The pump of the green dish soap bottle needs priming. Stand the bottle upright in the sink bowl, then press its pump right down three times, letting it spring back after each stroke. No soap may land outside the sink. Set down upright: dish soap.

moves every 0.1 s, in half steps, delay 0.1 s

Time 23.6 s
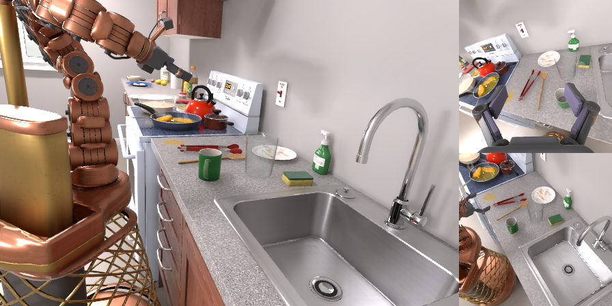C519 R466512480561537570562533429096e376474461

hold
R514504505498500500500
R535510511496502502500
R559518519494504504500
R578524526490506503500
R588526529488506503500
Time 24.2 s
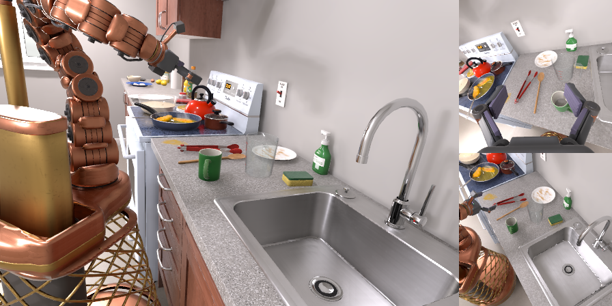C519 R478516484561542567560530426096e386472461

R594528529488506503500
R596530529488508503500
R598530532488508503500
R598528534488508503500
R600530530486510503500
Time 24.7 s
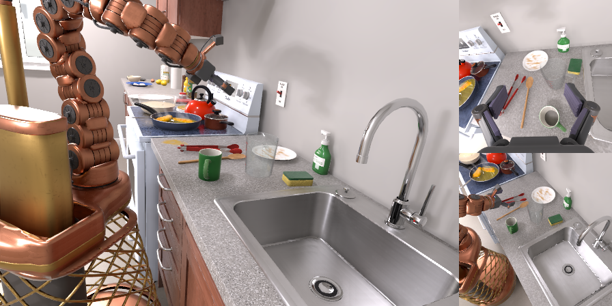C519 R504524492562552559556524421096e410470463

R600530532486510501500
R600530530488508501500
R600532530488508503500
R600528530488508501500
R598530532488508501500
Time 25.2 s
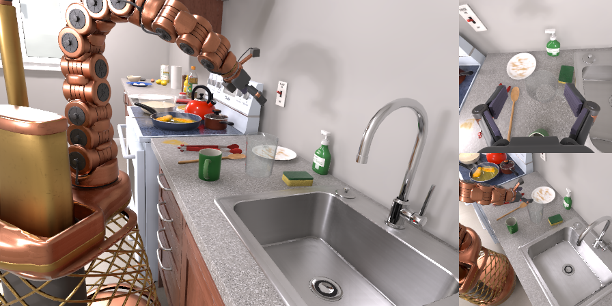C519 R531532500563561549550516415096e436471474

R600528532488508501500
R600530532488508503500
R600530532488508501500
R598534532488506501500
R598536532490506501500
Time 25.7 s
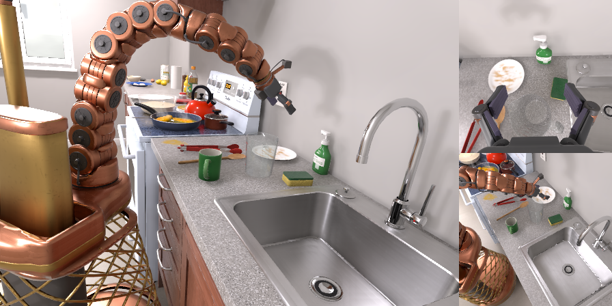C519 R557540509562569537545507411096e461479489

R596538529490506501500
R592542529490506499500
R584546528492504499500
R574548526496502500500
R559546521498502498500
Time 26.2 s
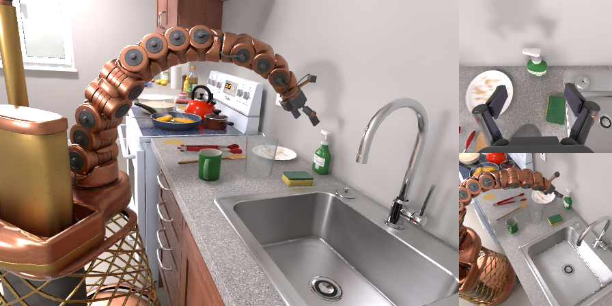C519 R581552517562573528541501409096e483495494

R539538515
R521522510
R510512501
hold
hold
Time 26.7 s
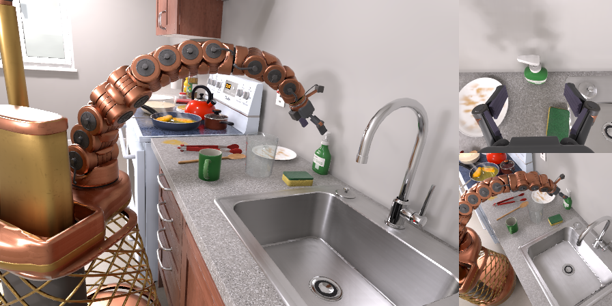C519 R587558519563573528541500409096e488501494

hold
R506516504
R515534507
R523552510e528546496
R529562512500500500500
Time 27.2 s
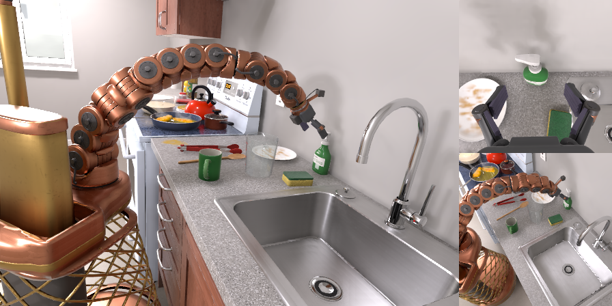C519 R590564520563573528540500409096e492507494

R533570517
R537572519
R537560515
R533554515e536542507
R525536510e525528508
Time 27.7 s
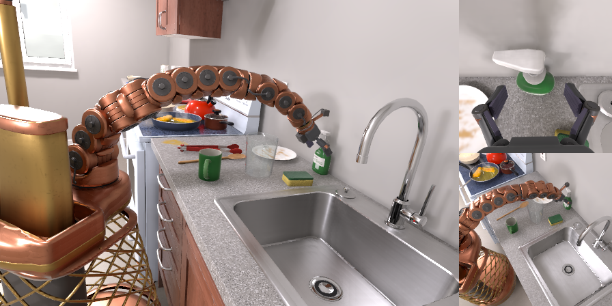C519 R599582524562573528541500409096e503521494

R517526509500500498474e517520507
R512514505
R508508505
R506504502
hold
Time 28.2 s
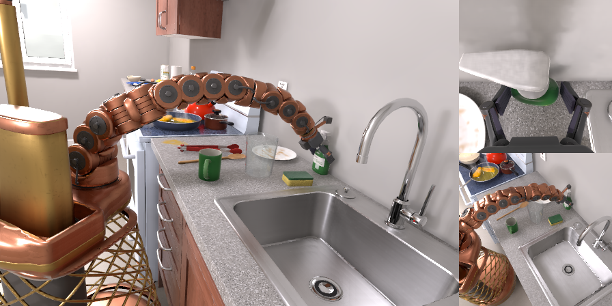C519 R602586526563573528541500409077e506525495

hold
R500500500
hold
hold
R492478497
R485454493
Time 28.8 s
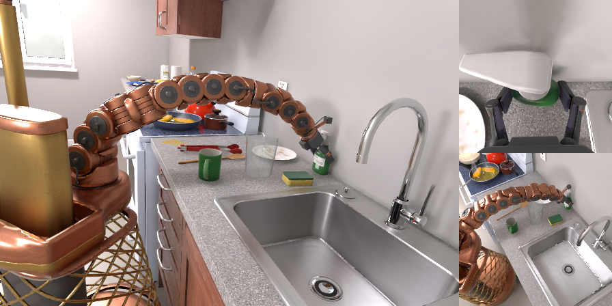C519 R602585526563573528541500409077e505524495

R475428482500502500500
R470420470
R468430443500504502500
R472446420500506502500
R477472402500506502500
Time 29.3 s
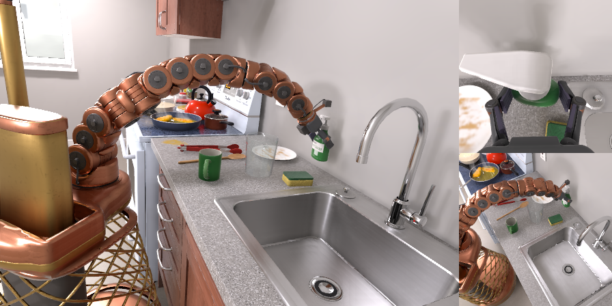C519 R595567514564572526538500407077e496507490

R484490396500508502500
R486496393498508502500
R484502392498508502500
R484502390500508500500
R486500391500508500500
